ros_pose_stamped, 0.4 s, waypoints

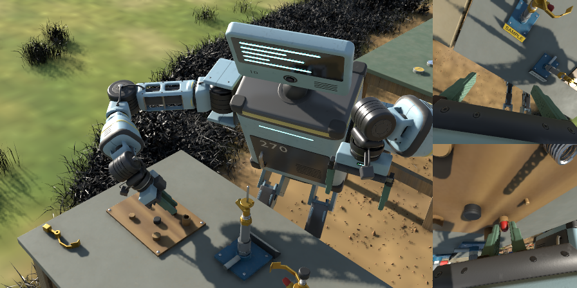R 396 -269 856, -29 57 -77, -89 -46 0, 20. L 461 258 1165, 0 0 -100, 0 -100 0, 110. Base. Camera 1371 334 1914, -74 -35 -58, -43 90 2
right_pose: {position: {x: 0.3960, y: -0.2695, z: 0.8561}, orientation: {x: -0.803, y: 0.490, z: 0.289, w: 0.179}}
right_gripper: {position: 0.0200}
left_pose: {position: {x: 0.4606, y: 0.2581, z: 1.1648}, orientation: {x: 1.000, y: 0.000, z: 0.001, w: 0.000}}
left_gripper: {position: 0.1100}
base: {forward: 0.0000, left: 0.0000, turn_left: 0.000}

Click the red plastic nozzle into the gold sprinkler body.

right_pose: {position: {x: 0.3960, y: -0.2695, z: 0.8599}, orientation: {x: -0.803, y: 0.490, z: 0.288, w: 0.179}}
right_gripper: {position: 0.0000}
base: {forward: -0.0002, left: -0.0001, turn_left: 0.000}
